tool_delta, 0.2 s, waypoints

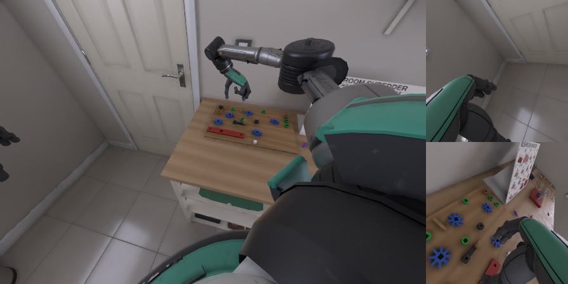R 114 350 617, -1 100 0, 100 1 -6, 63, tips 15 8 124, 23 86 126, 6 86 125, -10 40 66, -21 39 59. L -436 250 182, 0 100 0, 60 0 -80, 96, tips 15 12 123, 21 -106 124, 4 -106 125, -13 -107 122, -28 -104 102. Base. Head -37 46. Camera 529, 1 74 68, 100 -2 0

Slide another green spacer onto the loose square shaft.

R507514524500500496483t500510500i500490500m500489500r500500500l500500500 L499500500 B500500500 E500499
